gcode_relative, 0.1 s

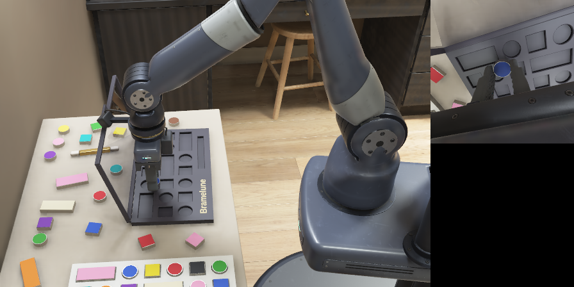R 482 79 46, 1 0 -100, 17 -99 0, 26. Base. Camera 252 829 781, 10 -76 -64, -99 -13 -1

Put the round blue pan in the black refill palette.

G91 G1 X0.6 Y-6.6 Z-2.3 A0.0 B0.0 C0.0 S21.1
